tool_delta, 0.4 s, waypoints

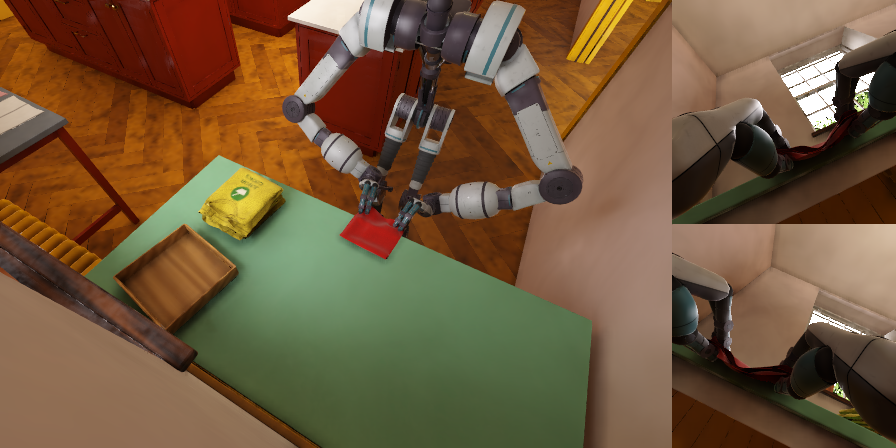R 136 966 746, -26 20 -95, -5 -98 -19, 0, tips 21 46 155, 30 66 156, 6 64 156. L 257 967 680, -67 19 -72, 13 98 15, 0, tips 21 -44 154, 29 -63 155, 6 -64 155. Base. Camera 974, 2 82 58, 100 -2 0

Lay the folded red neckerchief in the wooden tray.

R499506500502500501500t502528491i499484494m501491495 L500494500497500500500t503477492i500515494m501507497 B500500500
